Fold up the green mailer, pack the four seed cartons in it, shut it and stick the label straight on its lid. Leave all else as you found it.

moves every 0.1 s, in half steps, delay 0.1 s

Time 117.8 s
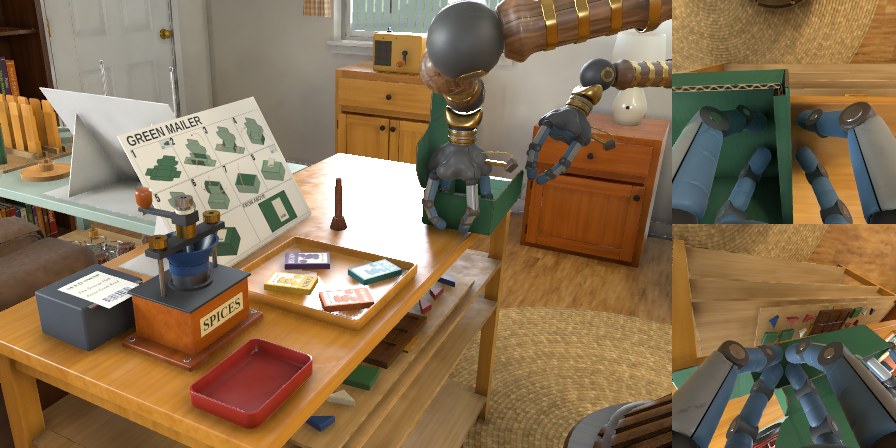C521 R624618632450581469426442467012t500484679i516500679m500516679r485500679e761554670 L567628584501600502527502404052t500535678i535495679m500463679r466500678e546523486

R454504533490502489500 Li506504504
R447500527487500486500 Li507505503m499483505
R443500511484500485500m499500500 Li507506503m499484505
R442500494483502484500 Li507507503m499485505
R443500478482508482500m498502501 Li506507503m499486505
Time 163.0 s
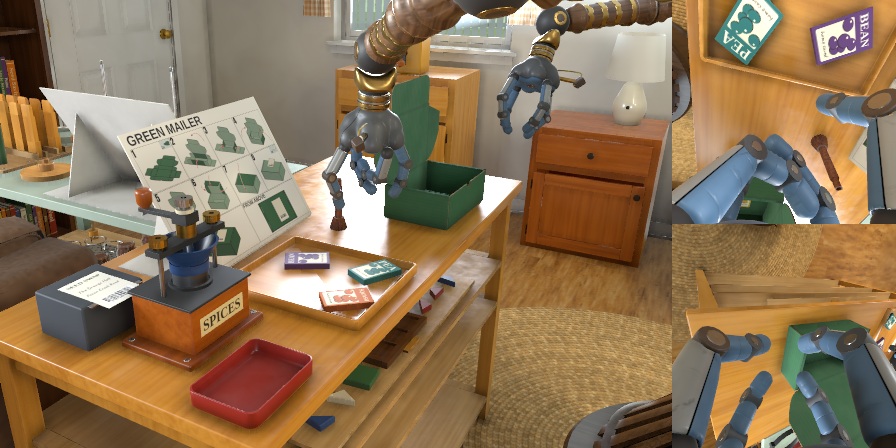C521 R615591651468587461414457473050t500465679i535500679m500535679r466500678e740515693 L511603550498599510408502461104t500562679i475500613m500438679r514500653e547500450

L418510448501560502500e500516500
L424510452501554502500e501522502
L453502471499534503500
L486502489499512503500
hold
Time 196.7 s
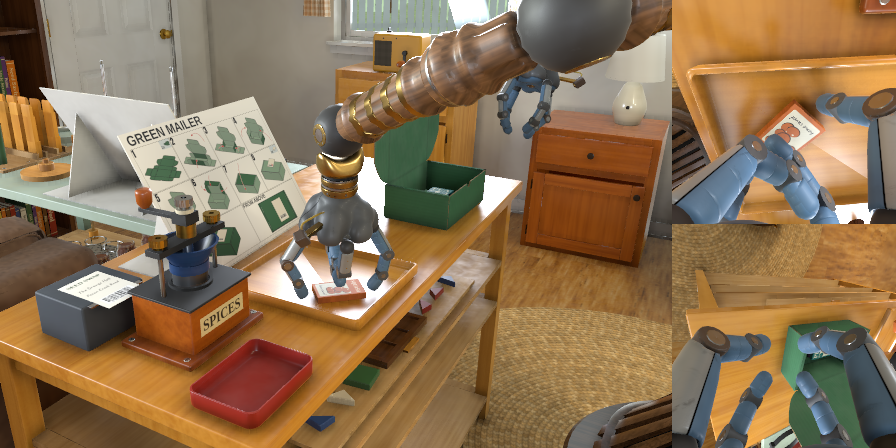C521 R615591651468587461414457473050t500465679i535500679m500535679r466500678e740516694 L502626502499599511403502477099t500558679i475500613m500439680r514500653e561510421

Lt500491500m500507500
Lm500507500
Lm500506500
Lt500497499m500507499
Lt500495498m500507499
Lt500493497
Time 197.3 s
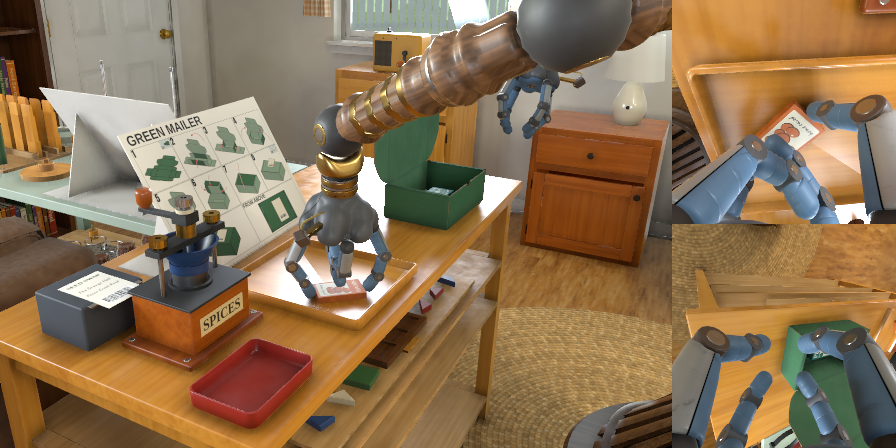C521 R615591651468587461414457473050t500465679i535500679m500535679r466500678e740516694 L502626502499599511403502477082t500549679i475500613m500447680r514500653e561510421

Lt500492497
Lt500491497
Lt500490497
hold
L503492501
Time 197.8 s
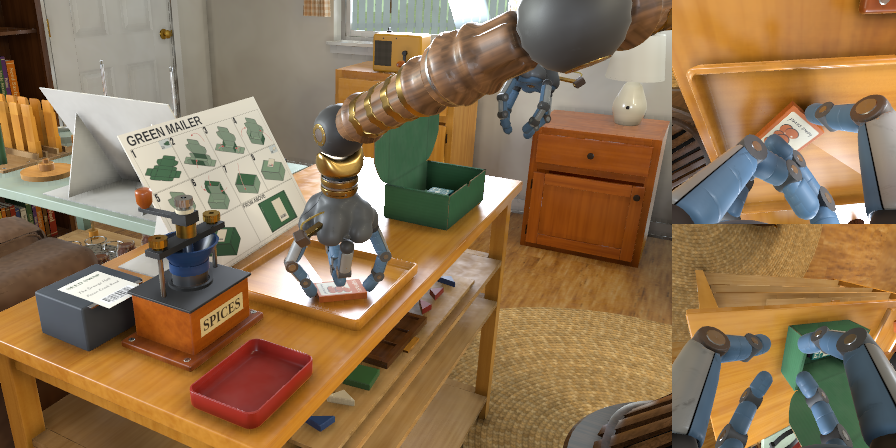C521 R615591651468587461414457473050t500465679i535500679m500535679r466500678e740516694 L502626502499599511403502477081t500545678i475500613m500445681r514500653e561510421

L503476501
L508456512498496501500e496470502
L519438531500488500500e492456506
L534442557500480500500e483458521
L547462580500472500500e477474535
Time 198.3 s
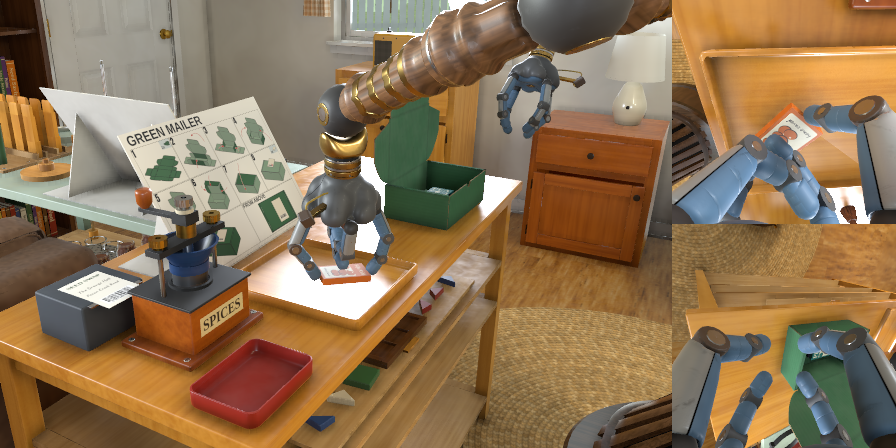C521 R615591651468587461414457473050t500465679i535500679m500535679r466500678e740515694 L504616506498599511404501471081t500544678i475500613m500444681r514500653e560502422

L554474596500468500500e473486546
L558480599499466498500e470494554
L557480597499466498500e469498561
L557482597502466499500e469498566
L558480599502466499500
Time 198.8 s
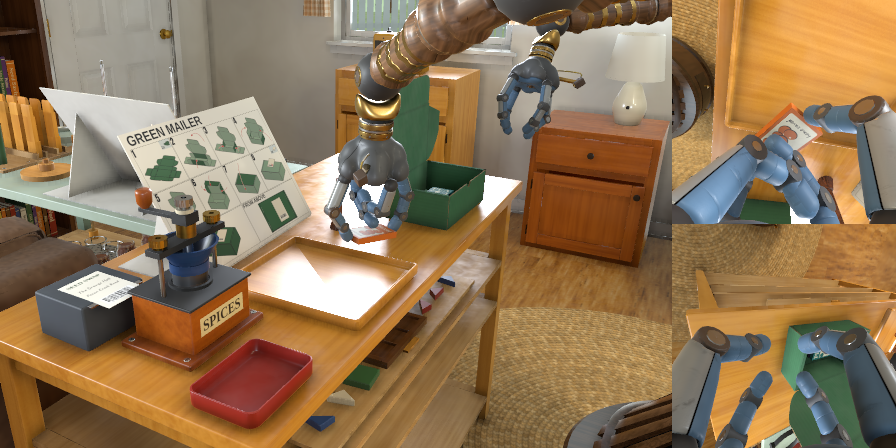C521 R615591651468587461414457473050t500465679i535500679m500535679r466500678e740516694 L519609532495599509418501443081t500544678i475500613m500444681r514500653e552499436

L559480596500466500500
L555478598500466500500e473502579
L557482597502466499500e475502587
L555484598502470499500e478506590
L557488597500478500500e482514597
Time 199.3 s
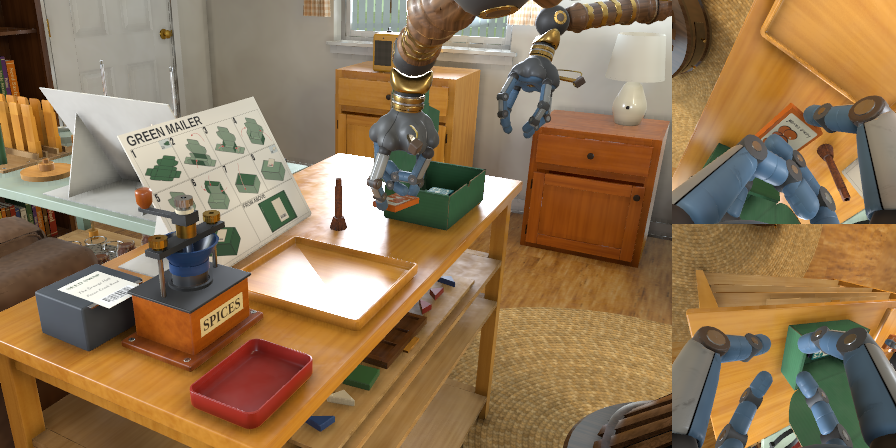C521 R615591651468587461414457473050t500465679i535500679m500535679r466500678e740515694 L534603559492599507440501420081t500544678i475500613m500444681r514500653e545499458

L555490598500486500500e485510600
L555496598502492499500e491514602
L555496598e496514604
L553498599e500510604
L555500598e506512606
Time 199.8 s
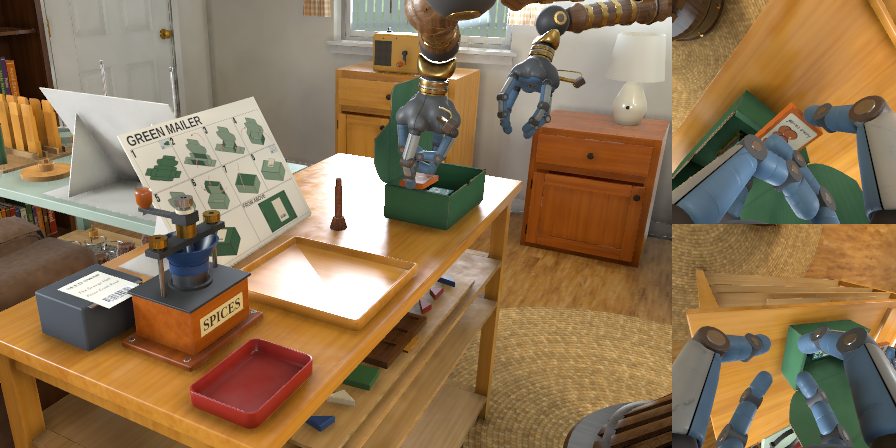C521 R615591651468587461414457473050t500465679i535500679m500535679r466500678e740515694 L548601587492599506448501415081t500544678i475500613m500444681r514500653e543502486

L555500598e511516603
L549512590e517522601
L539532577e520528588
L524552555
L509570529
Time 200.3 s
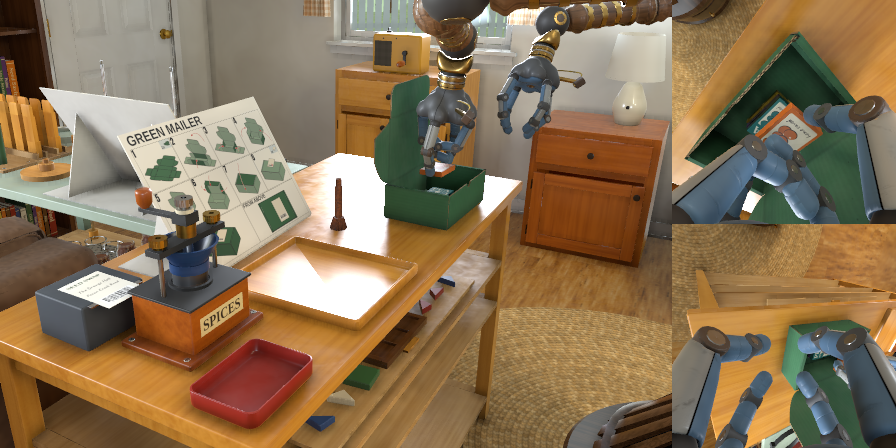C521 R615591651468587461414457473050t500465679i535500679m500535679r466500678e740515694 L561606612492599506448501415081t500544678i475500613m500444681r514500653e547508510

L501564511
L497540499
L500518496
L500512496
L501512497
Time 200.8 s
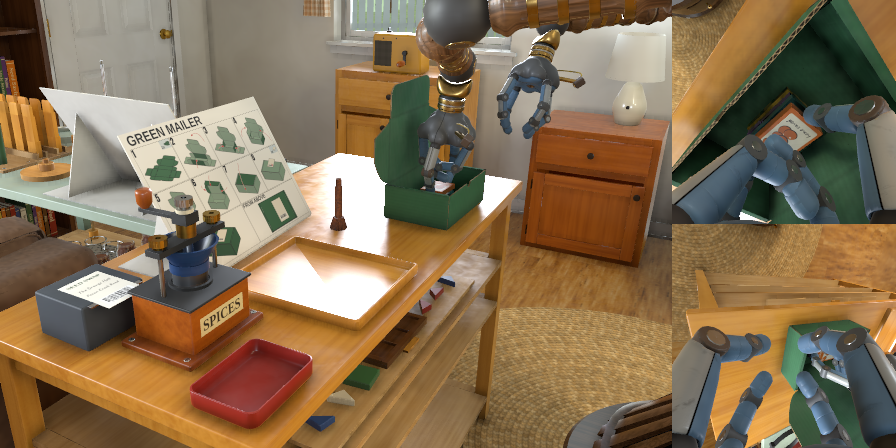C521 R615591651468587461414457473050t500465679i535500679m500535679r466500678e740515694 L561617615492599507448502415081t500544678i475500613m500444681r514500653e549515512

Le503498512
hold
hold
L501502497t500509500m500493500
hold
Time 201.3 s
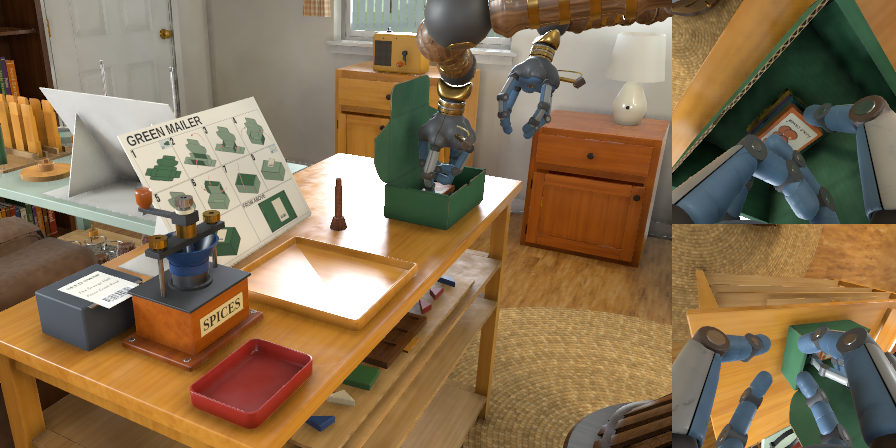C521 R615591651468587461414457473050t500465679i535500679m500535679r466500678e740515694 L561618615492599507448502415081t500544678i475500613m500444681r514500653e549515512

Lm500493500
L501502497498500501500t500510500m500495499
L501500497t500510501m500499499
Lt500508501
Lm500501499
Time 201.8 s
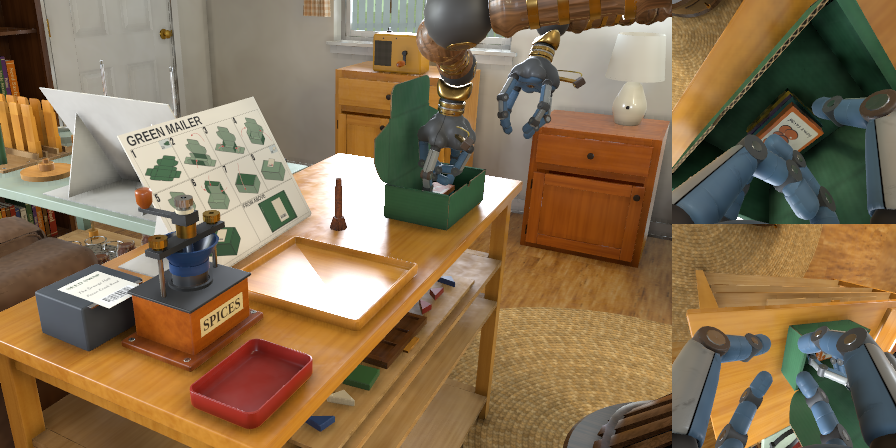C521 R615591651468587461414457473050t500465679i535500679m500535679r466500678e740515694 L561618615492599506448501415104t500560678i475500613m500437680r514500653e549515513

hold
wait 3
L500500496
hold
hold
hold
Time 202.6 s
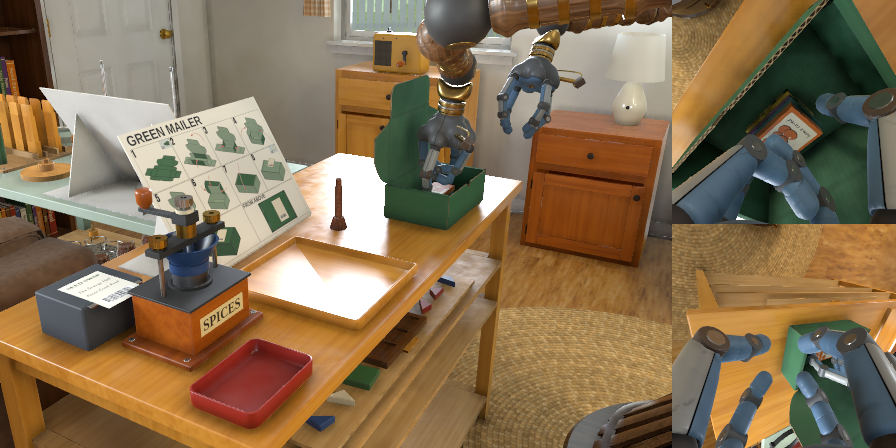C521 R615591651468587461414457473050t500465679i535500679m500535679r466500678e740515694 L561618614492599506448501415105t500562679i475500613m500438679r514500653e549515512

Rt500505500i495500500m500495500r504500500 L501486497t500495500i544500563m500506500r461500526
R497498499501498502500i490500500m500490500r510500500 L500466496t500490500i550500566m500512500
R484492503506484508500t500505500i490500500m500495500 L503440488t500489500m500513499e491462491
R468486511510468517500t500505500i495500500m500495500r504500500 L504422476502502499500t500489500m500513499e486454471
R460482514512460521500t500505500i497500500m500496500r503500500 L492422455505508496500t500488500m500513499e482458442
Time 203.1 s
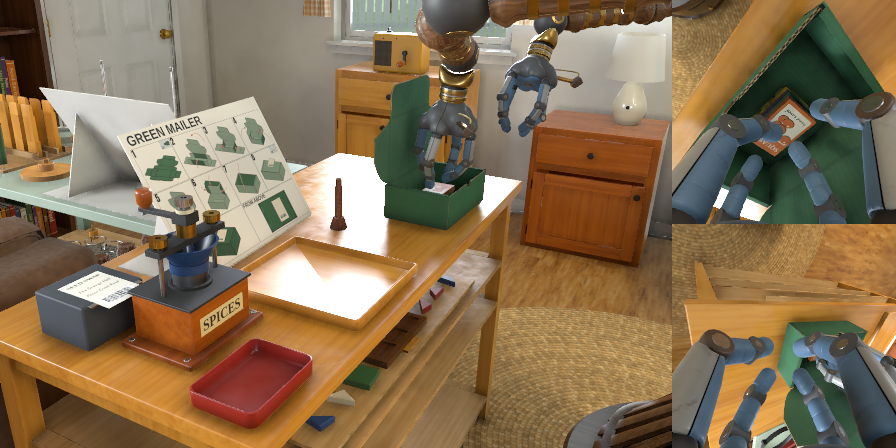C521 R612589653467586461421452461037t500471679i526500679m500528679r474500679e737516694 L561606612492599507447502415081t500550679i522500678m500450679r477500679e547508508

R459482515512460521500t500506497i491500496m500490496r509500496 L477434438509516491500t500488500m500512500e480470410
R459482513512460521500t500502500i499500500m500498500r501500500 L465448426512522488500t500488500m500511500e483482393
R458480513514460520500t500505498i492500497m500492497r507500497 L457458419512524488500t500488500m500511500e489492383
R460482514514460520500t500510496i487500493m500486493r513500494 L455462419515524489500t500488500m500512500e496500380
R459482515512460521500t500499501i503500501m500502501r497500502 L453464420515526489500t500489500m500511500e503504386
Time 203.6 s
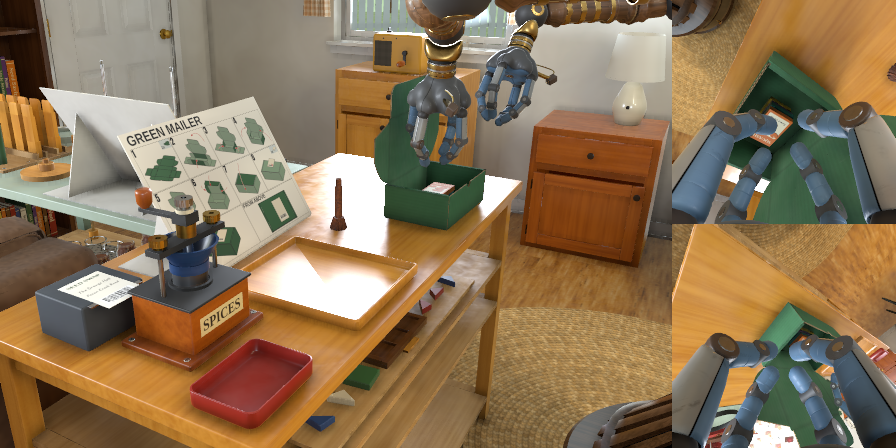C521 R600584657467584458452446430018t500480676i518500676m500518676r482500676e727518695 L553592594503598519433516428045t500531679i525500679m500467679r476500679e543502478

R461484516512460521500m500507503 L451464424516528488500t500494497i489500495m500510496r511500495e510514391
R459482517513460523500 L447462430519528489500t500499500i500501500m500502500r499500500e516516397
R459482515513460523500 L441464441523530492500t500498499i497500498m500504498r503500498
R459482515512462521500 L438466454527534496500t500489496i488500493m500515493r512500493
R459482515512462521500 L438470472530534499500t500500501i504500502m500500501r497500502
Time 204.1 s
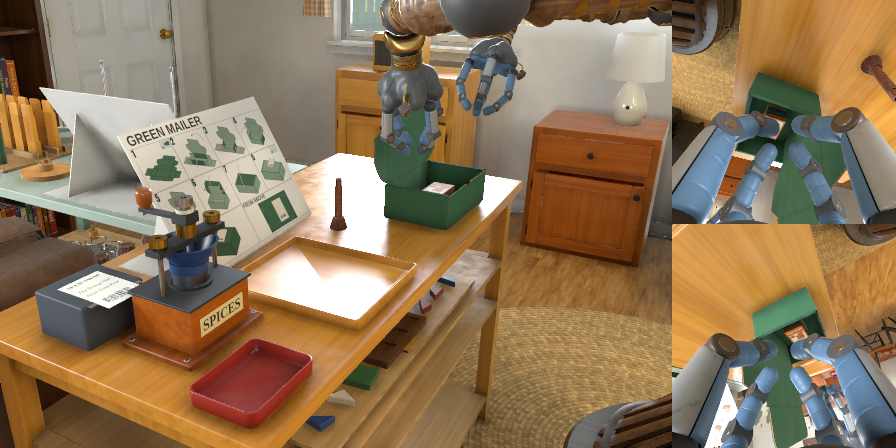C521 R589579662467583454493449414029t500476679i524500678m500524679r476500679e716521695 L538581577518592534417533454025t500523677i519500676m500478676r481500676e548508451

R457484516512460521500 L438474485531532501500t500499499i498500499m500503499r502500499
R450486517513464518500e439496498 L436480501529528500500t500505503i510500505m500492505r490500505e508544498
R442490518510470517500e432492497 L436486515524522500500e500536522
R438498518507480510500e430496493 L444496531516514501500t500502502e490522545
R443506516503492505500e434500491 L458506538r497500501
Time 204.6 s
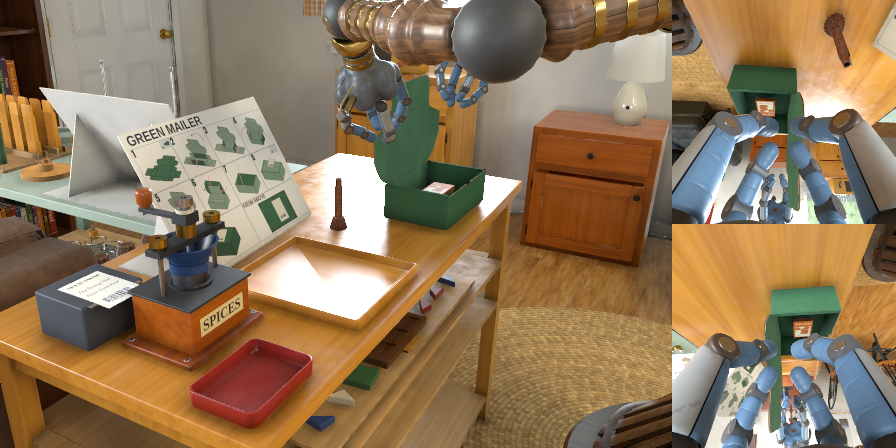C521 R574576667469582452527459413029t500476679i525500678m500524679r476500679e700521695 L521576579528582550410541483029t500524679i524500678m500476678r477500678e549518452

R466504507 L478504528
R492502502
hold
hold
hold
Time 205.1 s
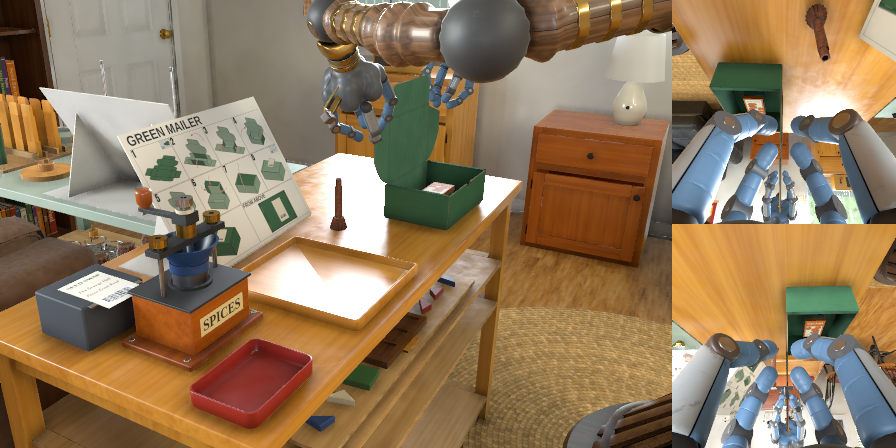C521 R569576668469582452528459413029t500476679i525500678m500524679r476500679e697520694 L518576583528582550410541484030t500525679i524500679m500476679r475500679e548518455

hold
R489516485502508499500 L509516514500492500500
R482530471503516496500 L517530527498482501500
R481532465503520496500 L523534529496480502500
R484528466502520499500 L524530526496480502500
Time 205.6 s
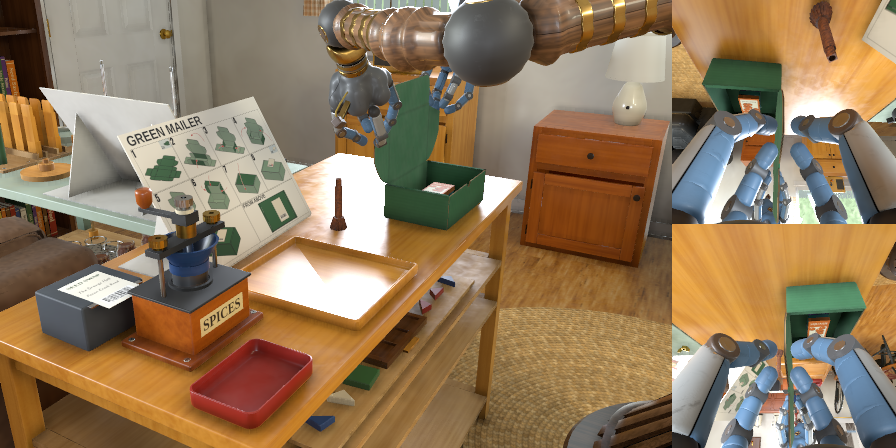C521 R566581663466583456519460410029t500476679i525500678m500524679r475500679e695522693 L521581588522583551412540474030t500525679i524500679m500476679r475500679e548519456

R486530465502520499500e492506497 L525530526498478501500
R486526467502522499500 L525526524498474501500
R494516474502532499500 L519516511498468501500e498488496
R506506484502542499500 L515504499498460501500
R511500490502544499500 L514500493498456501500
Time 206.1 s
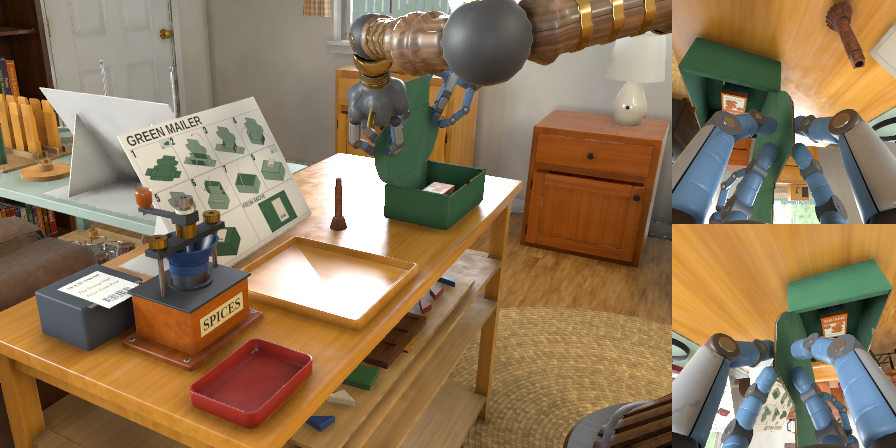C521 R563587657456584468493461408030t500475679i525500678m500525679r475500679e698522694 L525586593507584553423538450030t500525679i524500679m500476679r475500679e548518454

R511498490502546499500 L515500495498454501500
R511500486502546499500e506486504 L516500497498454501500
R510500484500546500500m498500500 L518502496500454500500
R512502483499546498500 L519502498500454500500
R511502481499546498500m497500500 L522502499499454498500m497500500
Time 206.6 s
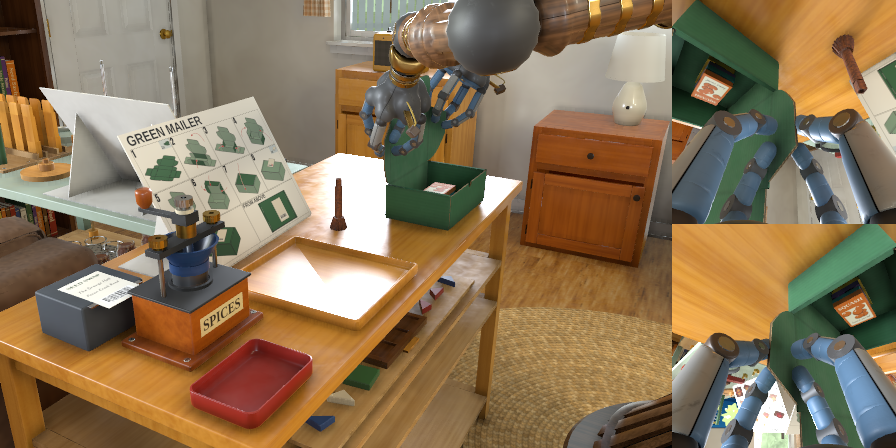C521 R566586654448585489455462419031t500474679i525500678m502525679r475500679e701520695 L529586592484585551450538422031t500526679i524500679m502475679r475500679e549516452

R510500480500546500500m496500500 L522500500500454500500t500498499e497516526
R508500479500548500500t500502499 L521500503500454500500m496500500e496518533
R508500479500548500500 L522502505500454500500e496524542
R504500476500544500500 L523502507500456500500m496500500e495524551
R501502464501532502500t500502499 L531500514501468502500t500498499m496500500
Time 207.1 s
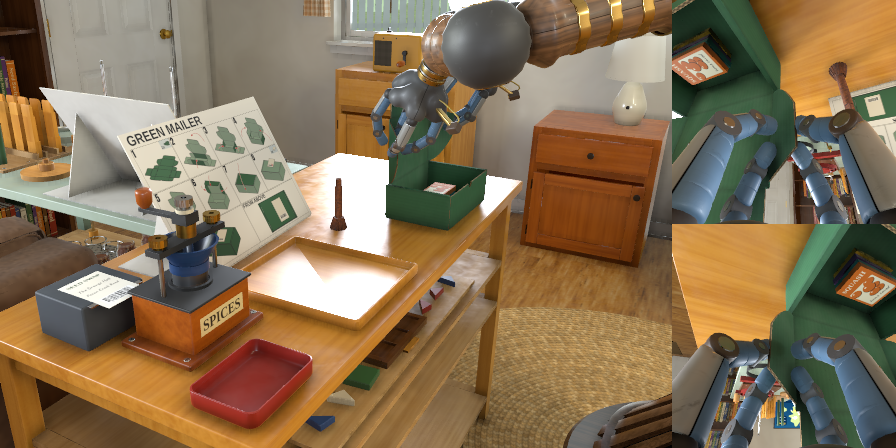C521 R568586650448585512426462445031t500474679i525500678m500525679r475500679e696527692 L533586592465584540486538408031t500525679i524500679m501475679r475500679e548522460

R497500455502520504500m497500501 L535500523501480502500m496500500
R492498455501514502500t500503499m500500501 L533498528501486502500m499500500
R487496464500512500500m502500500 L526496527501488502500m502500500
R492498477t500503498 L517498516t500497499
R498500490t500503498
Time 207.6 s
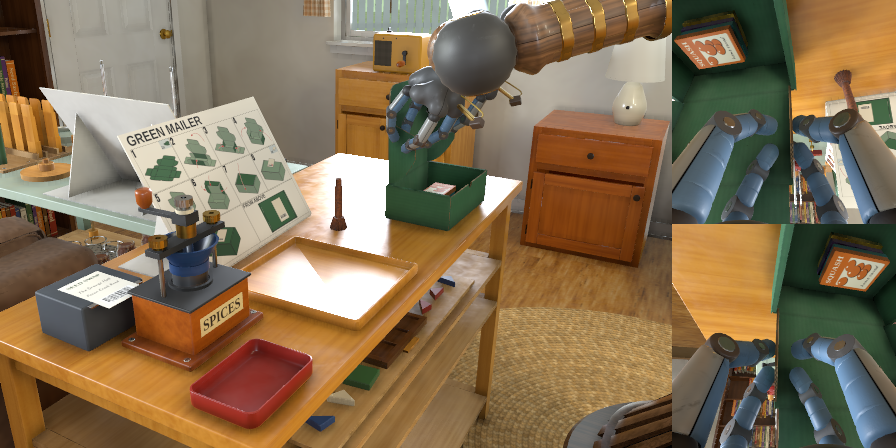C521 R565585642449584519420461455030t500475679i525500678m499525679r473498680e686531689 L540585598458583536498539408030t500525679i524500679m499475679r473502679e547525471

R502500495500500500500r502503499 Lr502497499
Lr503497499
Rr503504498 Lr503496499
Rt500499500i498500501m500497500r503503499 Lt500499500i497500500m500503500r502497499
Rt500499501i496500501m500495500r502502499 Lt500501500i495500500m500505500
Rm500495500 L503502501r501498499
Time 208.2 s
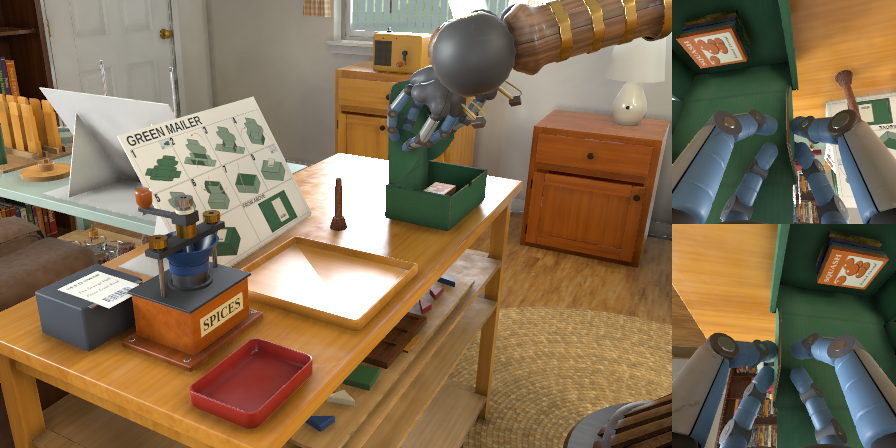C521 R566585642448583520419461456029t500475678i524500679m500524679r474498679e686531689 L540585598458583536498539408028t500524679i523500679m500476679r473502679e547525471

Rt500499501i494500500m500495500 Li495500500m500505500
Ri494500499m500494500 Li495500500m500505500
Ri494500500 Li495500500m500505500
Ri494500499m500494499 Li494500500m500505500
Ri494500500m500494500 Li494500500m500506500
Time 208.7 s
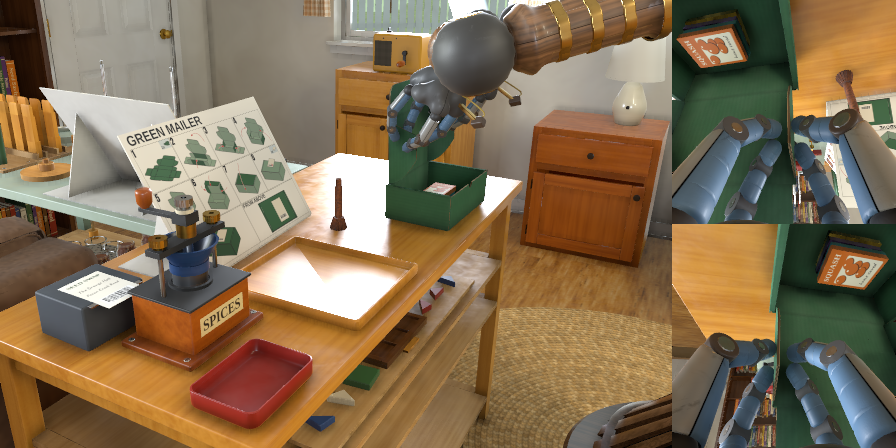C521 R566585642448583520419461456022t500474679i516500679m500516679r473497680e686531689 L540585598458583536498539408022t500525679i516500679m500483679r473502679e547525471

Ri494500500m500494500 Li494500500m500506500
Ri495500500m500495500 Li494500499m500506499
Ri494500499m500493499r502503499 Li494500499m500507499
Rt500504498i494500496m501494496r506503497 Lt500498499i495499497m501505497r504498498
Rt500510495i487501491m501487491r514503493 Lt500492496i488499492m501512492r512498494
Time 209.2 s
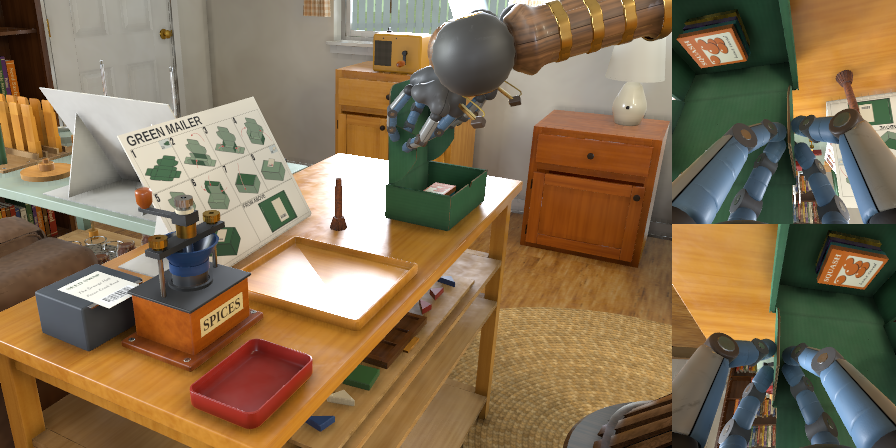C521 R566585642448583520419461456016t500474679i511499680m499510680r473497680e686531689 L540585598458583536498539408016t500525679i510501680m498490680r473502679e547525471

Rt500514493i481502487m502481487r521503489 Lt500487493i481498487m502518487r519497490
Rt500512494i481503488m503482488r520503490 Lt500488494i481498487m503519487r520497490
Lr517497491
hold
Lr515496492
hold
R502504495500498500500 L504502500
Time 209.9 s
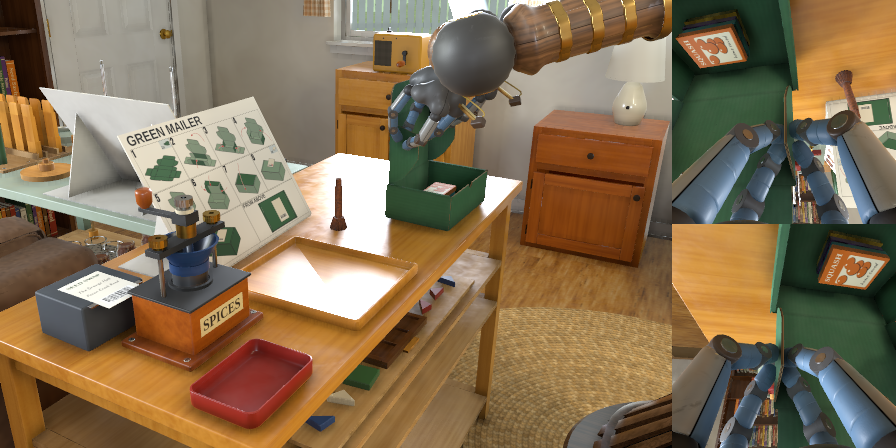C521 R566585642448583520419461456006t500480676i507497677m496506677r480496677e686531689 L540585598458583536499539408007t500520676i507503677m496494676r479504676e547525471

R512508488503498507500e511508499 L514508493505500506500
R523514483508498516500e529522500 L524514486510500513500
R528518480509498520500 L530518484514502516500
R528520480508498521500 L530520484515502517500
R526522481508500521500 L530522484515502517500e518538474
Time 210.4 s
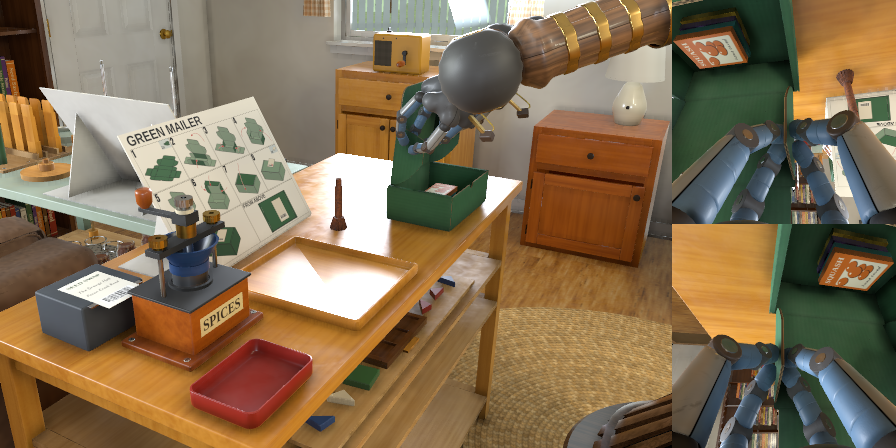C521 R570587639437574524426452453006t500481676i507497677m496506677r480496677e695538688 L544588595449574543494547412007t500520676i507503677m496493676r479504676e550532465

R525526482507500519500 L529524486515502517500r514495493e519538475
R524528484509498518500r515505492 L527528487514502516500
R524532484509498520500 L525530488514502516500
R522534485508498521500 L524532489514502516500
R520536486507500519500 L522534490514502516500
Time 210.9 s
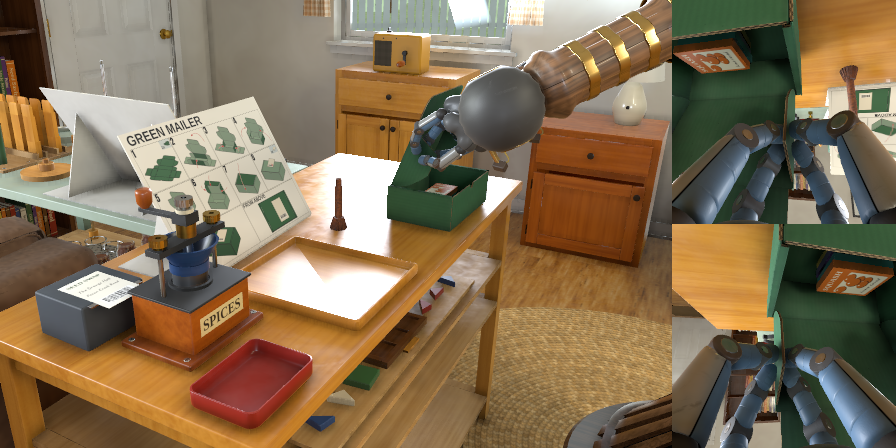C521 R576592635424558529436442449006t500481676i507498677m496507677r481496676e707550684 L550593592438558553485558420007t500520676i507503677m496493676r480504676e556544458

R518538487507500519500 L520536491514500516500r512493494
R516540488507498519500 L518538491512500516500e526542485
R515540490507498519500r513506493 L518538491512502516500e524536486
R512540492508500516500 L517536494512502516500e524534486
R506528495504500509500 L510526498509502509500
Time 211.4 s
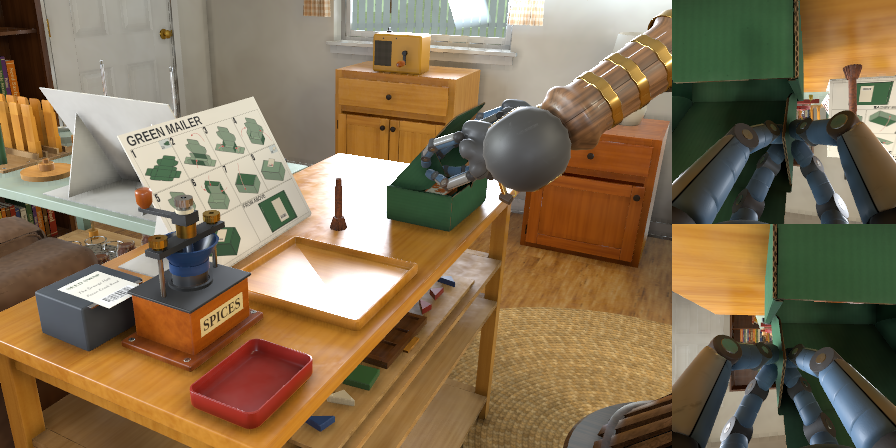C521 R580599633415540533448435444006t500481676i507498677m497507677r482495676e719562676 L554600589430540559476565428007t500520676i507503677m496493676r481505675e564555453

R503516496501498502500
Rr511507494
L503506501t500491495r510492495
Rt500506497i486502492m503487492r509504496
Rt500502499i495501498m501495498r503502499
Rt500499500i501500500m500501500r499500500
